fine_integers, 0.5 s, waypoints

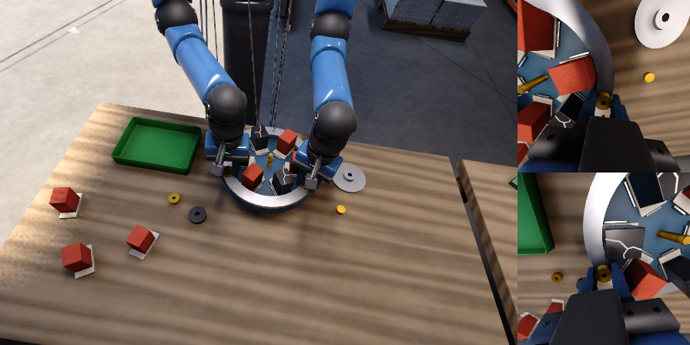R 457 -52 98, 0 0 -100, 4 100 0, 29. L 494 150 98, 0 0 -100, 57 82 0, 29. Base. Camera 838 -37 673, -54 9 -83, 4 100 8
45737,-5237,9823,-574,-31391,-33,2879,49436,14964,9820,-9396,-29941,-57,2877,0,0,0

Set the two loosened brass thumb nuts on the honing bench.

45834,-5284,10100,2564,-31344,77,1720,49471,14944,10072,-6271,-30800,17,1727,-6,-5,-2
